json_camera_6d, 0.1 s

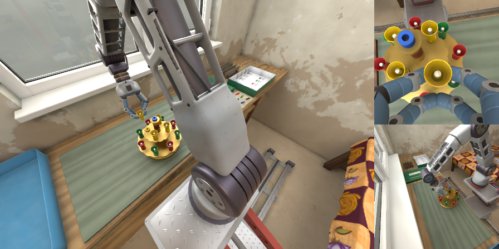R -217 -50 574, 29 87 39, -82 44 -37, 17, tips 17 -15 145, 18 18 146, -18 5 141, -18 -4 141. Base. Head -43 49. Camera 617, 0 -65 -76
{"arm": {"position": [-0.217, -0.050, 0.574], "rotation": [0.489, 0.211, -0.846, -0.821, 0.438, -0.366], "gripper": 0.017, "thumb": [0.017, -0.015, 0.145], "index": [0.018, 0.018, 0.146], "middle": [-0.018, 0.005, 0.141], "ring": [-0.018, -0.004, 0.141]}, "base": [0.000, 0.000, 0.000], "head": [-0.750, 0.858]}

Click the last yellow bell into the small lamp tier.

{"arm": {"position": [-0.207, -0.025, 0.558], "rotation": [0.542, 0.087, -0.836, -0.745, 0.510, -0.430], "gripper": 0.002, "thumb": [0.018, 0.023, 0.120], "index": [0.018, -0.035, 0.104], "middle": [-0.018, -0.033, 0.110], "ring": [-0.018, 0.033, 0.110]}, "base": [0.000, 0.000, 0.000], "head": [-0.750, 0.858]}
